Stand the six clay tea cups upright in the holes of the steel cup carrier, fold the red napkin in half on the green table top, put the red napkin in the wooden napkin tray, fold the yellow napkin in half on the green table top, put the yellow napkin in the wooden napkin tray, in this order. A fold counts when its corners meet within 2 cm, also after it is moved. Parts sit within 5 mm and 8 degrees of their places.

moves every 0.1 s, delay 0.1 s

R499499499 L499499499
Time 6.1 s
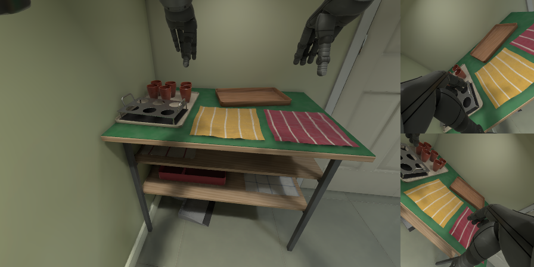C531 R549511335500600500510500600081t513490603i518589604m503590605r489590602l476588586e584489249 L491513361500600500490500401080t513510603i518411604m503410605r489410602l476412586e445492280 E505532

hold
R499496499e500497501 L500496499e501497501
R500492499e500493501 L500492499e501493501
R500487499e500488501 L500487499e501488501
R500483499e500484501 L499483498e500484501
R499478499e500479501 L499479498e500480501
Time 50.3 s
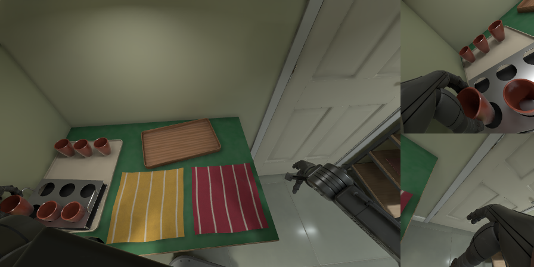C549 R582639318500600500538500592081t513489603i520589604m505590605r491533556l482533550e611593230 L352635295500600500523500403048t513492605i520432605m505431605r491465547l482465543e401597213 E514550

L501524501
L501531501
L501530501
L501525500
L501516500
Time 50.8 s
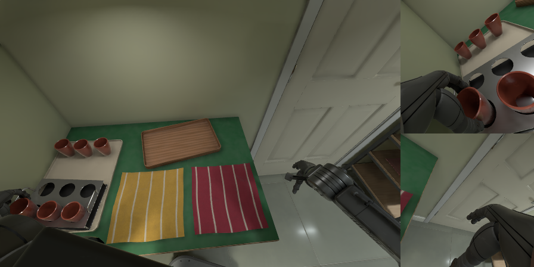C549 R582639318500600500538500592081t513489603i520589604m505590605r491533556l482533550e611593230 L352644295500600500523500403048t513492605i520432605m505431605r491465547l482465543e402599215 E514550

hold
hold
hold
hold
hold
hold
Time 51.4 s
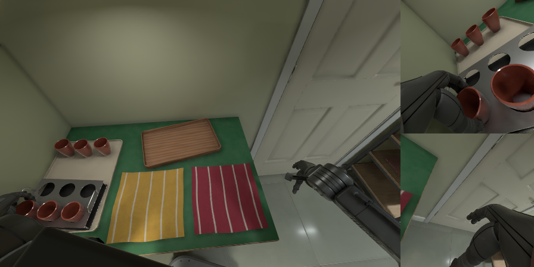C549 R582639319500600500538500592081t513489603i520589604m505590605r491533556l482533550e610593230 L352648295500600500523500403050t513494605i520431606m505431605r491465547l482465543e403601216 E514550

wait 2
Lt500494500i499503500m500503500r500499500
Lt499500500i500501500m500501500r500500499
Lt500501500i500499500m500499500r500501500
Lt500501500i500498500m500498500r500501500
Lt500502500i500497500m500497500
Lt500503500i500497500m500497500r500499500
Lt500508500i500491500m500491500r500500503l500500502
Lt500506500i500491500r500501503l500501503
Lr500501506l501502503
Ll500501504
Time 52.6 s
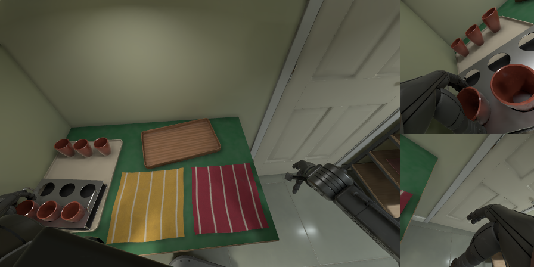C549 R582639318500600500538500592081t513489603i520589604m505590605r491533556l482533550e611593230 L352648295500600500523500403068t512501605i520420606m505421605r492466551l482466546e403601216 E514550

L500497500m500499500
L500491500r500500502
L501480500r500500502l500500501
L502467501l501500501
L507464511
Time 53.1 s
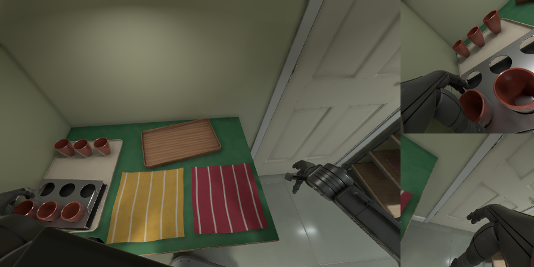C549 R582639318500600500538500592081t513489603i520589604m505590605r491533556l482533550e611593230 L353644296500600500523500403069t512502605i520420606m505420605r492467555l482467549e403600215 E514550

L516471528
L524482543l500500501
L529491554
L532496558500499500500
L533499560
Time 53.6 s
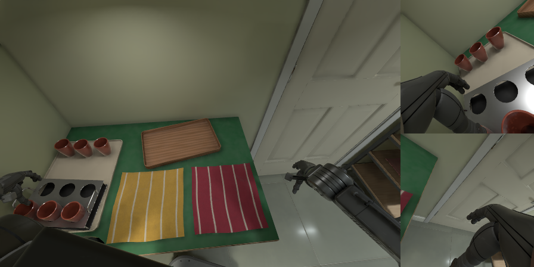C549 R582639318500600500538500592081t513489603i520589604m505590605r491533556l482533550e611593230 L361636312500600499524500403069t512502605i520420606m505420605r492466555l482467550e398600223 E514550

L534500560
L534500560501499500500
L534500560
L534500560
L533499560
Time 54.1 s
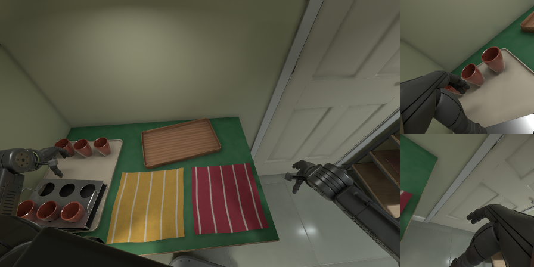C549 R582639318500600500538500592081t513489603i520589604m505590605r491533556l482533550e611593230 L375636336500600499525499403069t512502605i520420606m505420605r492466555l482467550e396604242 E514550

L533499559501499500500
L532499556
L529500551
L524500543
L519499532
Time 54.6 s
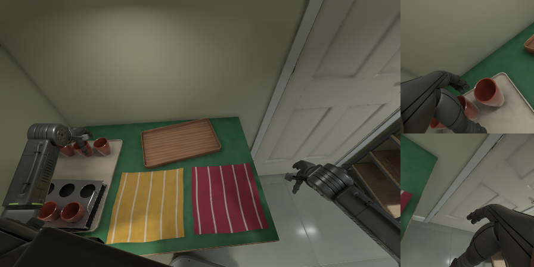C549 R582639318500600500538500592081t513489603i520589604m505590605r491533556l482533550e610593230 L387637358500600499526500403069t512502605i520420606m505420605r492466555l482467550e399604262 E514550

L513499521
hold
hold
hold
hold
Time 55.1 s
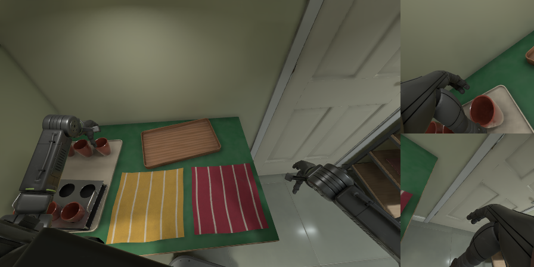C549 R582639318500600500538500592081t513489603i520589604m505590605r491533556l482533550e610593230 L390636363500600500526500403069t512502605i520420606m505420605r492466555l482467550e400604267 E514550

L500506499
L501513499
L501522499
L501527499
L500527499
L500523499
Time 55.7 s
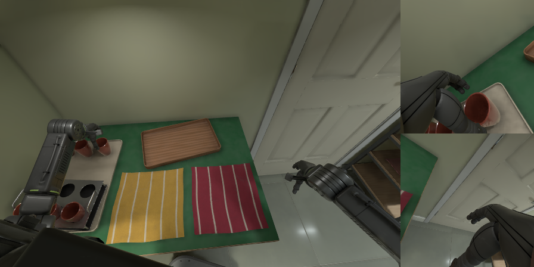C549 R582639318500600500538500592081t513489603i520589604m505590605r491533556l482533550e610593230 L390642364500600500526500403069t512502605i520420606m505420605r492466555l482467550e402605267 E514550

L500515499
hold
hold
hold
hold
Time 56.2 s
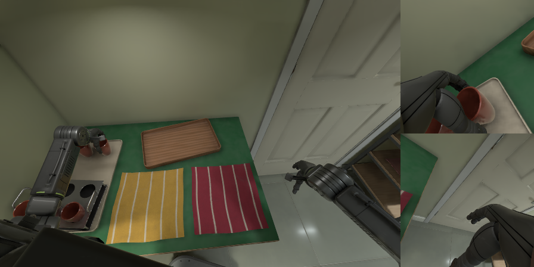C549 R582639318500600500538500592081t513489603i520589604m505590605r491533556l482533550e610593230 L390649364500600500526500403069t512502605i520420606m505420605r492466555l482467550e404607266 E514550

Lt500498500i500502500m500503500
Lt500492500i500507500m500508500
Lt500489500i500511500m500512500
Lt500489500i500511500m500511500
Lt500496500i500504500m500505500
Lt500501500i500499500m500501500
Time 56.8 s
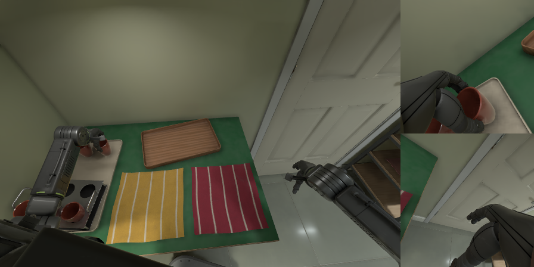C549 R582639318500600500538500592081t513489603i520589604m505590605r491533556l482533550e610593230 L390649363500600500526500403051t513494605i520430606m505430606r492466555l482467550e404607266 E514550

Lt500496500i499501500m500502499
Lt500490500i499504500m500504499r500500498l500500498
Lt500487499i499506500m500506499
L500494499i500505499r500500497l501500498
L500486499i500506499m500507499l501499498
L500474499t501488499r500500498
L500465496r500500498l500500498
